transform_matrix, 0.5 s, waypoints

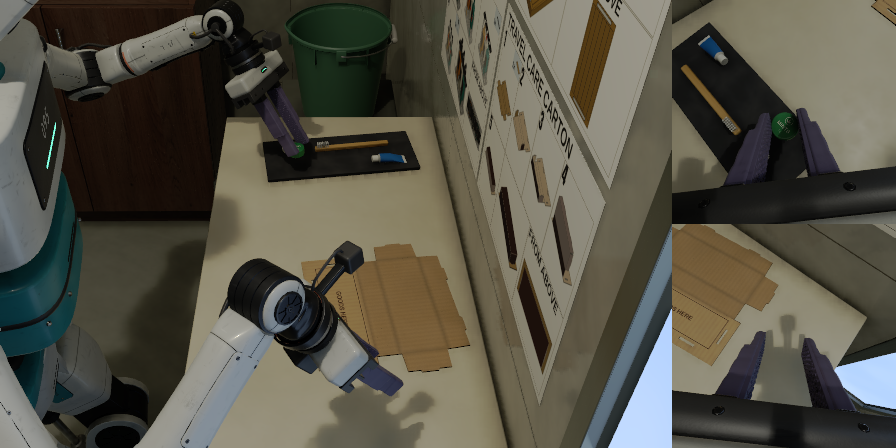R 523 -245 111, 53 20 -82, 35 -94 0, 45. L 497 334 68, 44 -32 -84, -58 -81 1, 31. Base. Camera 356 -806 853, 14 75 -65, 98 -18 1
right matrix: 0.770 0.349 0.535 0.523 0.287 -0.937 0.199 -0.245 0.570 0.000 -0.821 0.111; gripper: 0.045
left matrix: 0.688 -0.580 0.436 0.497 -0.486 -0.815 -0.316 0.334 0.538 0.006 -0.843 0.068; gripper: 0.031
base: 0.000 0.000 0.000

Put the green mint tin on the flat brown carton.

left matrix: 0.687 -0.582 0.435 0.497 -0.487 -0.813 -0.318 0.334 0.539 0.006 -0.842 0.075; gripper: 0.027
